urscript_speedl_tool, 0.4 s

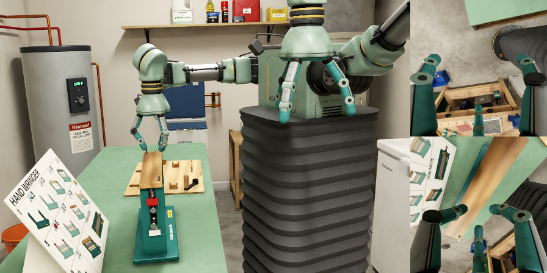R -151 261 1056, 0 100 0, 99 0 12, 47, tips 0 -32 146, 27 16 146, -27 16 146. L 182 113 700, 0 100 0, -37 0 93, 142, tips 0 82 147, 71 -41 147, -71 -41 147. Base. Camera 539, -1 22 97, 100 3 0

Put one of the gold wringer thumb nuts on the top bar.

speedl(in_tool([-0.010, 0.001, 0.000, 0.00, 0.01, 0.00]), a=5) # right
rq_move(177) # right
set_thumb([0.000, 0.000, 0.002]) # right
set_index([0.006, 0.003, 0.005]) # right
set_middle([-0.006, 0.003, 0.005]) # right
speedl(in_tool([0.001, -0.011, 0.004, -0.01, 0.00, 0.00]), a=5) # left
rq_move(0) # left
set_thumb([0.000, 0.000, 0.000]) # left
set_index([0.000, 0.000, 0.000]) # left
set_middle([0.000, 0.000, 0.000]) # left
set_base([-0.011, -0.042, -0.101])
